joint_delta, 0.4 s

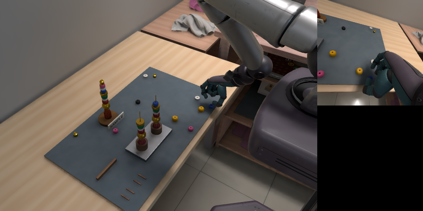R joints 8 80 -34 119 -40 -72 53, 384 -159 804, 9 30 -95, 96 -29 0, 16, tips 17 25 106, 17 69 108, 6 44 74, -10 40 66, -22 39 59. Torso joints 801. Base. Camera 60 566 1512, 45 -58 -68, -79 -61 -1

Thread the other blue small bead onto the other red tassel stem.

R533542483447443463492499t500500500i500500500m500500500r500500500l501500500 B500500500
